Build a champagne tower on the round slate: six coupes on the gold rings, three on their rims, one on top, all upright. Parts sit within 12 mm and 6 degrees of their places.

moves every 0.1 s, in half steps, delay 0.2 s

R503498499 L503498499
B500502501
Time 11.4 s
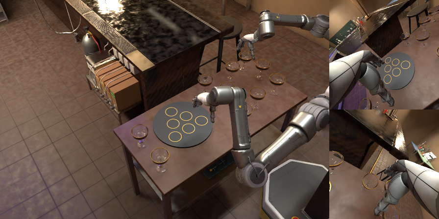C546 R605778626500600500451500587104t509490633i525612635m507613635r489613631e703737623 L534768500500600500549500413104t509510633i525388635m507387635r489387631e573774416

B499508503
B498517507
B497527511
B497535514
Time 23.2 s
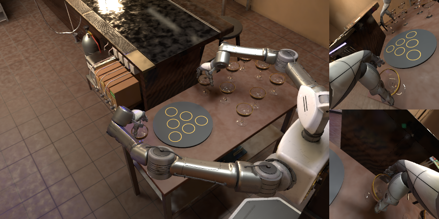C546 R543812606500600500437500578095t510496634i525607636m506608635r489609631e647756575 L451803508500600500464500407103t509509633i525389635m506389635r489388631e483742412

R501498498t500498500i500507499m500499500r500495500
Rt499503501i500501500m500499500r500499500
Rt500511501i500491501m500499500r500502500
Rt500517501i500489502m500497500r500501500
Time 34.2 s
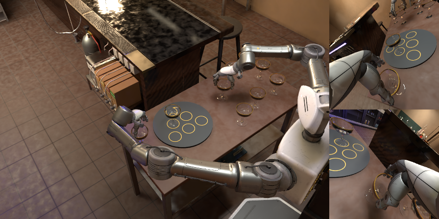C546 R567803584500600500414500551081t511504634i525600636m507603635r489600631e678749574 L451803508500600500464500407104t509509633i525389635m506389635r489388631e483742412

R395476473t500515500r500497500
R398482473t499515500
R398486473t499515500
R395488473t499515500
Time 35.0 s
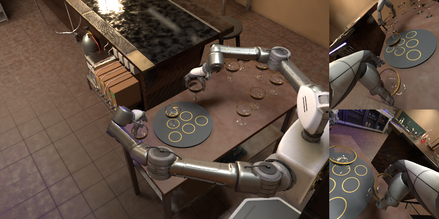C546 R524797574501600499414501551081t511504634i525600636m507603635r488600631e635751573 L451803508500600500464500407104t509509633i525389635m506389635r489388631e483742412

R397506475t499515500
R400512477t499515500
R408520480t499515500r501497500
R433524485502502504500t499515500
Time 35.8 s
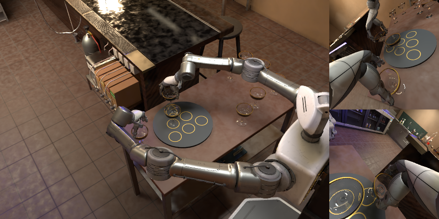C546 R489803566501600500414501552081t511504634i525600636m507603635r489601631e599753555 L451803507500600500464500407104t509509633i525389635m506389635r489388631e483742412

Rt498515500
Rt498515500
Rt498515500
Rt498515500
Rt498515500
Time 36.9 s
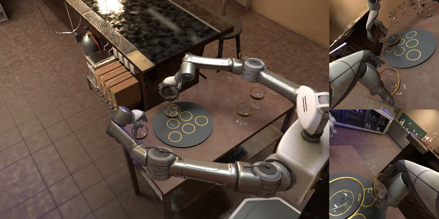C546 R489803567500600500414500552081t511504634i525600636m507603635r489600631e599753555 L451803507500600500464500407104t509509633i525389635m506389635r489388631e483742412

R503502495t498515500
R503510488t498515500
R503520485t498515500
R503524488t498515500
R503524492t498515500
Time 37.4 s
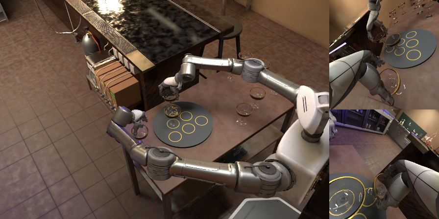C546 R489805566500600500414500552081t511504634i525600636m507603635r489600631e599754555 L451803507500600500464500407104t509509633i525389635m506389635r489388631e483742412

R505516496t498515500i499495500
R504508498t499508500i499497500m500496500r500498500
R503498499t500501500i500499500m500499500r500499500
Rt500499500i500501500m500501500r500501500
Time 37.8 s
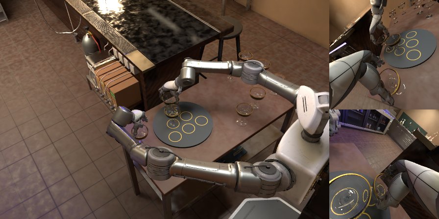C546 R489810564500600500414500552081t511504634i525600636m507603635r489600631e599756555 L451803507500600500464500407104t509509633i525389635m506389635r489388631e483742412

R504496501
Rt500500501i500502500m500501500r500502500
Rt500499500m500502500r500502500
Rt499496500i500505500m500505500r500505500
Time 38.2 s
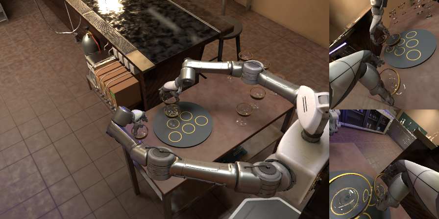C546 R489810564500600500414500552084t511502633i525600636m507604635r488601631e599756554 L451803507500600500464500407104t509509633i525389635m506389635r489388631e483742412

Rt499491499i500508500m500508500r500508500
Rt498490499i499506500r500508500
Rt499493500i499506499
Ri500503499m499500500
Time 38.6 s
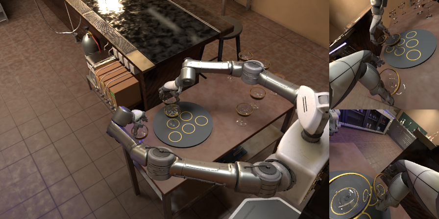C546 R489810564500600500414500552094t510498634i526606636m507609635r488606631e599756555 L451803507500600500464500407104t509509633i525389635m506389635r489388631e483742412

R504486498i500501499m500499500
R504472498i500499500
R517458497500502500500t500501500m500499500
R534452492500504500500e522486517
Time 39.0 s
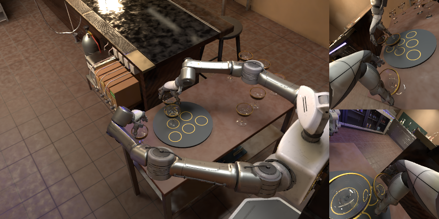C546 R489809564500600500414500552104t509491633i525611635m506612635r488611631e599756555 L451803507500600500464500407104t509509633i525389635m506389635r489388631e483742412

R567454487500512500500
R595462479498522499500
R614470477498528499500
R619476473498532499500
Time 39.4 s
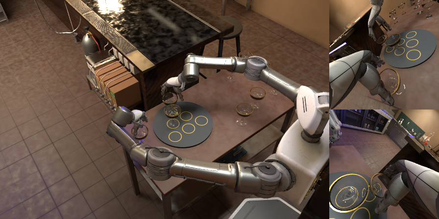C546 R496801562499600501417499555103t509492633i525611635m506611635r488611631e605752559 L451803507500600500464500407104t509509633i525389635m506389635r489388631e483742412

R620484474499536497500
R620488474499538497500
R619490473498540496500e550490519
R618492475498540496500
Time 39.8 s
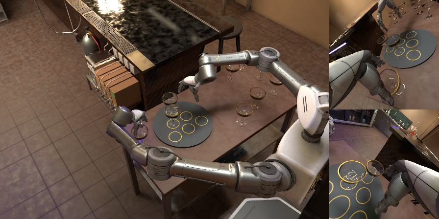C546 R519796558499600501431498572103t509492633i525611635m506611635r488611631e621746568 L451803507500600500464500407104t509509633i525389635m506389635r489388631e483742412

R616494474498540496500
R616498474499540497500
R617500472499540497500e542470509
R619502473499540497500e541444503
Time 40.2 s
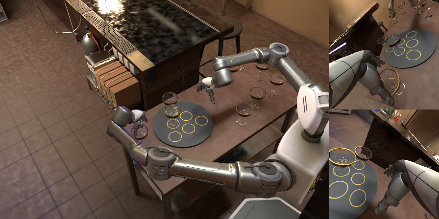C546 R542794553499600500454499589103t509491633i525611635m506611635r488611631e632743572 L451803507500600500464500407104t509509633i525389635m506389635r489388631e483742412

R619504473499538497500e537432498
R619508473498536496500e539430495
R618516475498532496500e537432491
R613524474498530496500e533452493
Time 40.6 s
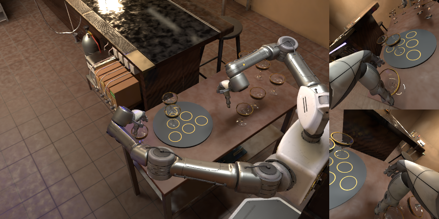C546 R566795547498600501480499598103t509492633i525611635m506611635r488611631e641734573 L451803507500600500464500407104t509509633i525389635m506389635r489388631e483742412

R588528479499522497500e521474497
R558534486499512497500e507496500
R528526494e502504501
R511510498
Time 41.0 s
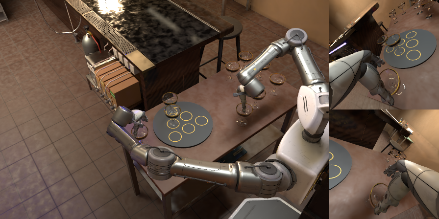C546 R588799543499600500500500600103t509492633i525611635m506611635r488611631e649724571 L451803507500600500464500407104t509509633i525389635m506389635r489388631e483742412

R504500498
hold
hold
hold
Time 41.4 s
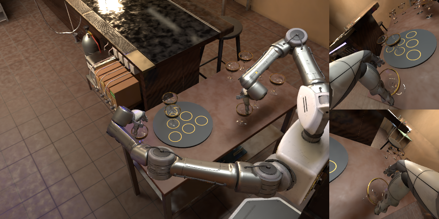C546 R591803542500600500501500600103t509492633i525611635m506611635r488611631e649724571 L451803508500600500464500407104t509509633i525389635m506389635r489388631e483742412

hold
hold
R501500498
R499500497
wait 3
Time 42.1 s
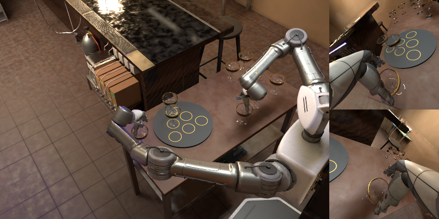C546 R591803542500600500501500600103t509492633i525611635m506611635r488611631e649724571 L451803507500600500464500407104t509509633i525389635m506389635r489388631e483742412

R502512501
R502526501
R503538499
R503542499t501503500i500497500m500498500r500498500
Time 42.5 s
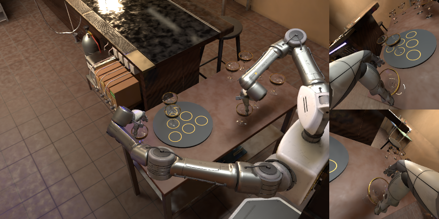C546 R591804542500600500501500600103t509492633i525611635m506611635r488611631e648724572 L451803507500600500464500407104t509509633i525389635m506389635r489388631e483742412

R503536499t501507500i500493500m500494500r500495500
R503524499t502510500i500491500m500491500r500491500
Rt502510500i500490500m500490500r500490500
R501502498t502510500i500490500m500489500r500489500
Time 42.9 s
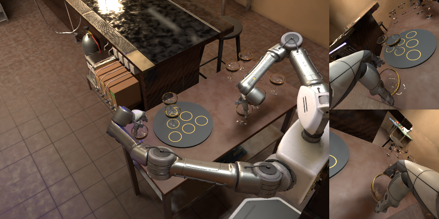C546 R591812542500600500501500600094t510496633i525605635m506607635r488608631e646730573 L451803508500600500464500407104t509509633i525389635m506389635r489388631e483742412

Rt500502500i500494500m500494500r500489500
Rt500506501i500498500m500499500r500495500
Rt501512501i500496501m500498500r500499500
Rt501519501i500494501m500497500r500499500
R501496498t501519500i499492501
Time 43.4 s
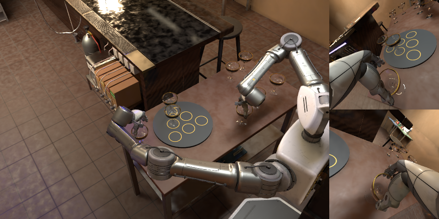C546 R591813542500600500501500600082t511502634i525598635m506601635r488597631e646731573 L451803507500600500464500407104t509509633i525389635m506389635r489388631e483742412

R501482498t501517500m500495500
R496464499t501516500
R473448504t500516500
R447440511500502500500t500516500r501497500
R421446517t500516500
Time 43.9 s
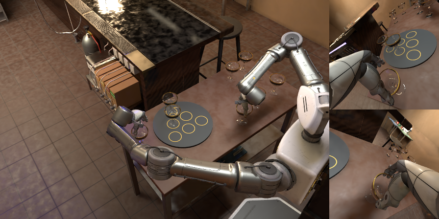C546 R590810542500600500501500600080t511504634i525599636m506602635r488599631e646729572 L451803508500600500464500407104t509509633i525389635m506389635r489388631e483742412

R403458522t500516500
R395472524t500516500
R395480521t500516500
R395486521t500516500e428500478
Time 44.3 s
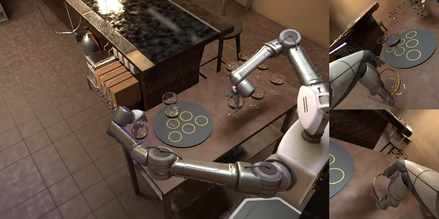C546 R575800545500600500502500600080t511504634i525599636m506602635r489599631e639724570 L451803507500600500464500407104t509509633i525389635m506389635r489388631e483742412

R395490521t500516500
R394496523t500516500
R393500520t500516500
R393506520t500516500 L503498499
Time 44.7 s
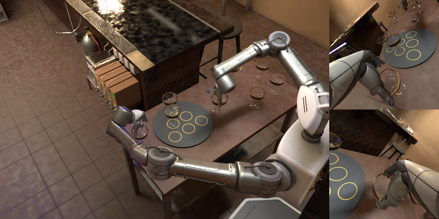C546 R553797550501600500502500600080t511504634i525599636m506602635r489599631e625724566 L451803507500600500464500407104t509509633i525389635m506389635r489388631e483742412

R394510518t500516500
R397518518t500516500
R403522512t500516500
R425524508t500516500
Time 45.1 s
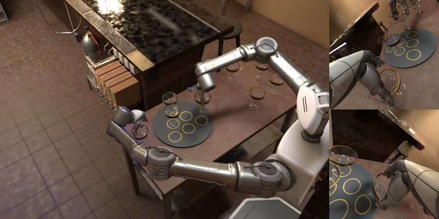C546 R531798554501600499502501600080t511504634i525599636m506602635r489599631e609728559 L451803507500600500464500407104t509509633i525389635m506389635r489388631e483742412

R450522503t500516500
R479512503t500516500
R496504499t500516500
Rt500516500
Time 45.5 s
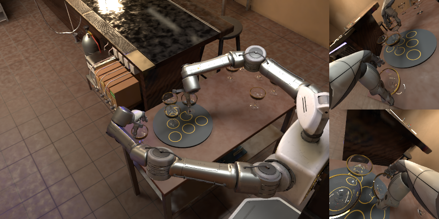C546 R514803556501600500502500600080t511504634i525599636m506602635r489599631e597733551 L451803507500600500464500407104t509509633i525389635m506389635r489388631e483742412

Rt499516500
Rt499516500
Rt499516500
Rt499516500
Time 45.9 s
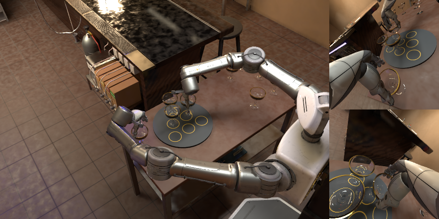C546 R513804556500600500502500600080t511504634i525599636m506602635r489599631e596734551 L451803507500600500464500407104t509509633i525389635m506389635r489388631e483742412

Rt499516500
R504496501t499516500
Rt499516500m501494500
R504496501t499516500
R504496501t499516500
Rt499516500
Rt499516500
R500502500t499516500 L503504499
R493514500t499516500 L502516501
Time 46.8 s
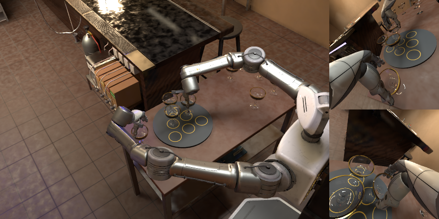C546 R513803556500600500502500600080t511504634i525599636m507602635r489599631e596733551 L451803507500600500464500407104t509509633i525389635m506389635r489388631e483742412

R490524501t499516500 L502530501
R493526500t499516500 L502540501
R497522501t499516500 L503540499t501496500i500502500m500504500r500503500
R501514498t499516500 L503528499t501493500i500505500m500507500r500507500
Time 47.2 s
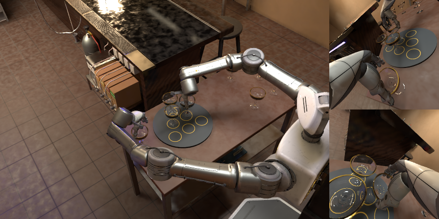C546 R512806556500600500502500600080t511504634i525599636m507602635r489599631e595735550 L451806508500600500464500407104t509509633i525389635m506389635r489388631e483744413

R504506498t499508500i500496500m500497500r500498500 L503514499t502490500i500508500m500510500r500510500
Rt500501500i500499500m500499500r500499500 Lt502490500i500509500m500511500r500511500
R503496499t500499500i500501500m500501500r500501500 L506498499t502489500i500510500m500511500r500511500
R503496499 Lt500499500i500511500m500498500r500505500
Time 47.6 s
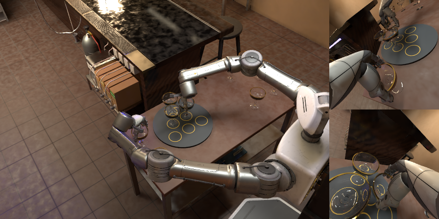C546 R511810556500600500502500600080t511504634i525599636m507602635r489599631e594738549 L450813508500600500464500407090t510502634i525395636m506396635r489395631e483748413

Rt500500501i500502500m500502500r500502500 Lt500494501i500499500m500501500r500501500
Rr500502500 Lt501488501i500500501m500502500
Rt499496500i500505500m500505500r500505500 Lt501481501i499502501m500505500r500501500
Rt498490499i500507500m500508500r500509500 Lt501483500i499507501
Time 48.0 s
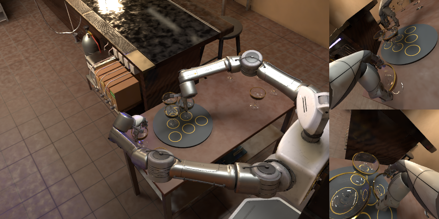C546 R511810556500600500502500600084t511501634i525600636m507603635r489600631e594738549 L451813508500600500464500407083t510500633i525403635m506398635r489403631e483748413

Rt498490499i499508500m500508500r500509500 Lt500484500m500506500
Ri499506500m500504500r500507500 L503498502t500485500
Rt500499500r500503500 Lt500485500r500503500
Ri500501500m500499500 L504496501t500485500
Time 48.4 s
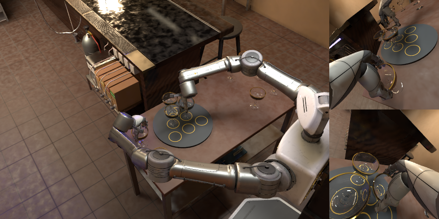C546 R511810556500600500502500600101t509492634i525608635m507611635r489609631e594737549 L451813508500600500464500407081t511496634i525400636m506398635r488401631e483748413

Lt500485500
Lt500485500
R503496499 L503494499t500485500
R503486499 L506482499t500485500
R504476501 L512466501499502502500t500485500
R516466501500498500500 L534446503501508503500t500485500
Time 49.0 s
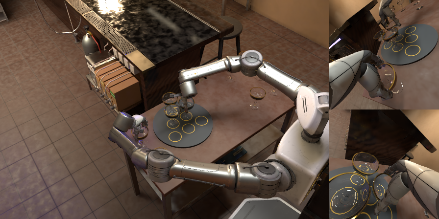C546 R511810556500600500502500600104t509491633i525611635m507611635r489612631e594737549 L451813508500600500464500407081t511496634i525400636m506398635r488401631e483748413

R534462503500496500500 L559436506500514500500t499485500r501503500
R563466510500490500500 L581440508500520500500t499485500
R589474514500482500500 L597452514500526500500t499485500
R606482518498476499500 L604464517500530500500t499485500
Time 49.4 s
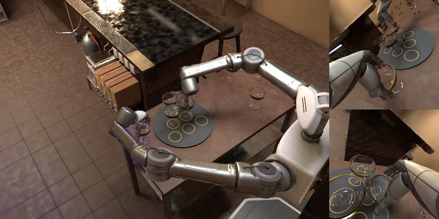C546 R514804556500600500501500600104t509491633i525611635m507611635r489612631e597733551 L456804509500600500460500408081t511496634i525400636m506398635r488401631e483742411

R612486517498472499500 L607470516498534499500t499485500
R614490516498468499500 L607480516498534499500t499485500e507484529
R613490515498466499500 L608484519501534498500t499485500
R613492515498464499500 L608490522501534498500t499485500
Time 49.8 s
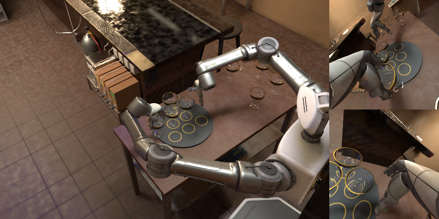C546 R533800559500600500485500599104t509491633i525611635m507611635r489612631e617727563 L476797512499600500442499419081t511496634i525400636m506398635r489401631e483736412

R610492515498464499500 L609494524498534499500t499485500
R610494515498464499500 L608502526498532499500t499485500
R610496515498464499500 L603510530500530500500t499485500
R608496514500464500500 L589522535501526498500t499485500
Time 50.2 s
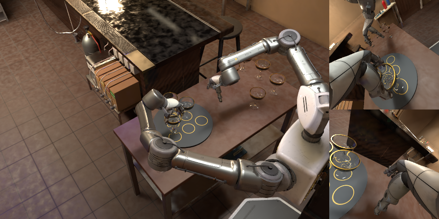C546 R555798563499600500461500592104t509491633i525611635m507611635r489612631e644724571 L498795516499600500424499435081t511496634i525400636m506398635r489401631e485734418

R608496514500464500500 L571530538501520498500t499485500
R610498515498464499500 L541534532500512500500t499485500
R611500514498464499500 L515530524500504500500t498485500
R611502514500466500500 L501518513t498485500
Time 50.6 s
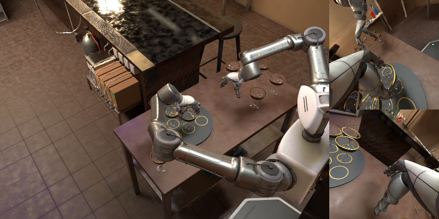C546 R578798566499600500439499579104t509491633i525611635m507611635r489612631e674723570 L516799523500600500413500450081t511496634i525400636m506398635r489401631e488736430

R609504513500470500500 Lt498485500
R607508513498472499500 Lt498485500
R601512514498476499500 Lt498485500
R578516513498486499500 Lt498485500
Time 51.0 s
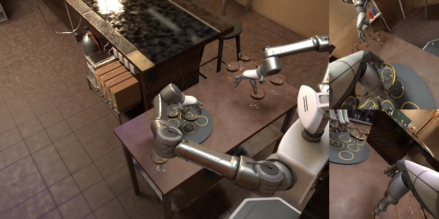C546 R600799569499600500421499562104t509491633i525611635m507611635r489612631e704723560 L518804527500600499412499452081t511496634i525400636m506398635r489401631e490740434

R550518507500494500500 Lt498485500
R523514501 Lt498485500
Lt498485500
Lt498485500
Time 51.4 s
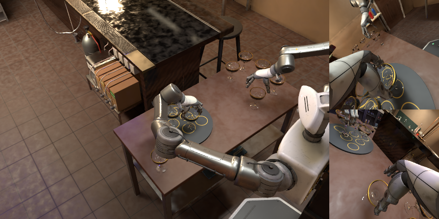C546 R616802572500600500415500552104t509491633i525611635m507611635r489612631e719722549 L518803527500600500412499452081t511496634i525400636m506398635r489401631e490740434

Lt498485500
Lt498485500
Lt498485500
Lt498485500
Lt498485500
R498498496 L498498496t498485500
R496498495 L496498495t497485500
Lt497485500
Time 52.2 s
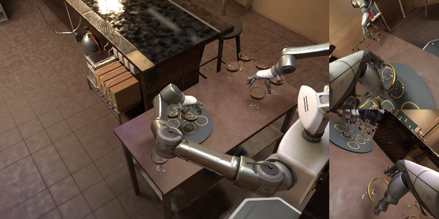C546 R617803572500600500414500552104t509491633i525611635m507611635r489612631e720722548 L518804527500600500412499452081t511496634i525400636m506398635r489401631e490740434

Lt497485500
Lt497485500
Lt497485500
R499502497 L500500500t497485500m501506500
R501514498 L496510507t497485500
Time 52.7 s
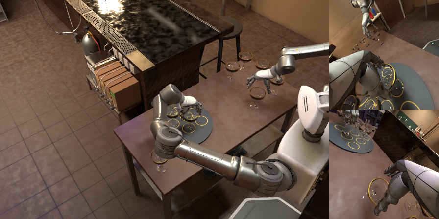C546 R617803572500600500414500552104t509491633i525611635m507611635r489612631e720722548 L518804527500600500412500452081t511496634i525400636m506398635r489401631e490740434

R501528498 L493520510t497485500
R501538498 L492526509t497485500
R499540497t501503500i500499500m500497500r500497500 L496524502t497485500
R499530497t501507500i500495500m500494500r500493500 L498516499t497485500
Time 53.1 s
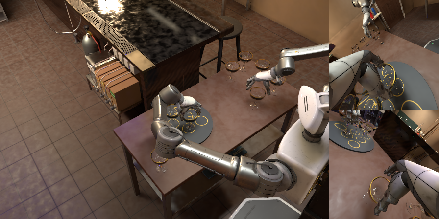C546 R617807572500600500414500552104t509491633i525611635m507611635r489612631e719723549 L517807529500600500412500452081t511496634i525400636m507398635r489401631e490742436

R501516496t501509500i500492500m500491500r500491500 L501506498t498491500i500504500m500504500r500502500
R502506497t502510500i500490500m500489500r500490500 Lt500499500i500501500m500501500r500501500
Rt502510500i500490500m500489500r500489500 Lt500501500i500499500m500499500r500499500
R499498497t500503500i500490500m500501500r500489500 L501496496
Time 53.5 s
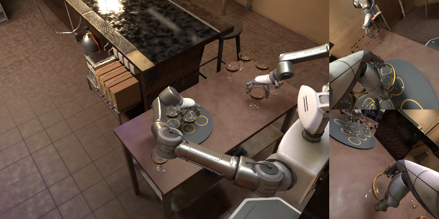C546 R617813572500600500415500552088t510499634i525604636m507604635r489604631e717724551 L516810529500600500412500452081t511497634i525401636m507398635r489401631e490744437

Rt500504501i500501500m499500500r500499500 Li500498500m500498500r500498500
Rt501511501i500500501m500498500 Lt500500501r500498500
Rt501519501i500498501m500496500r500499500 Lt499504500i500496500m500496500r500496500
Rt501518500i500493500m500495500r500498500 Lt498510500i500492500m500493500r500491500
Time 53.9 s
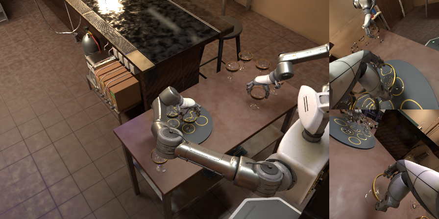C546 R617813572500600500414500552084t510500634i525599636m506602635r488598631e717724552 L516810529500600500412500452085t511498634i525399636m507396635r489400631e490744436

Rt501516500i500492500m500494500 Lt498512499i499492500m500493500r500491500
Rt500515500 Lt499508499i499495499m500496500r500493500
Rt500515500i499493501 Lt500502500
Rt500515500
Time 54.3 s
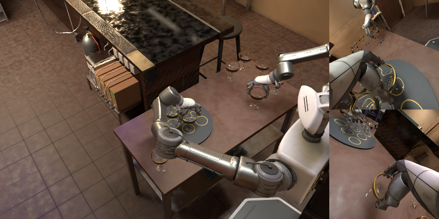C546 R617813572500600500415500552081t511504634i525599636m507603635r488600631e717724552 L516810529500600500412500452103t509509633i525390636m507389635r489390631e490744436

R499490497t500515500 L499494497t500498501
R496474495t500515500 L498484499i501496499
R483454489500498500500t500515500r501497500 L496470495i501495498
R460436473t500515500 L493456486i501496499
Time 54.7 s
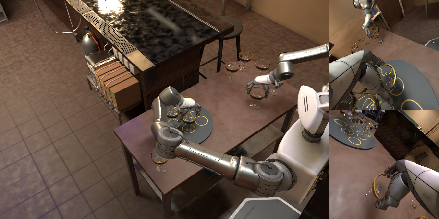C546 R617812572500600500415500552081t511504634i525599636m507603635r488600631e717724552 L516809529500600500412499452102t509509633i524393636m507389636r489389631e490744436

R438426459500496500500t500515500 L482450466
R423428449t500515500e441488538 L463456440
R414434445500496500500t500515500 L449468418i500499500
R411438443500494500500t500515500 L442478406
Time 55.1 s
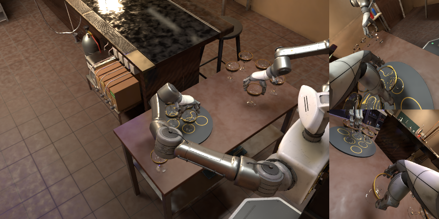C546 R608800566500600500414500550081t511503634i525599636m507603635r489600631e714723553 L514801525499600500412499452103t509509633i525389635m507389636r489389631e489739433

R411444443500494500500t500515500 L441484405
R411448443500494500500t500515500 L441488405
R408452443t500515500e387478536 L442494404
R406454442502494501500t500515500 L440500402e492496422
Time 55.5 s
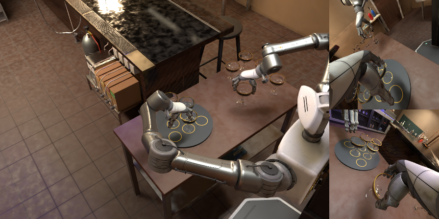C546 R590788555500600499412500547081t511503634i525599636m507603635r489600631e698720562 L502796507499600500412500452104t509509633i525389635m507389636r489389631e484736416

R405454441502494501500t500515500 L440502402e496494423
R405456441500494500500t500515500 L440504402
R405460441500494500500t500515500 L442510404
R403464443501492503500t500515500 L444516407
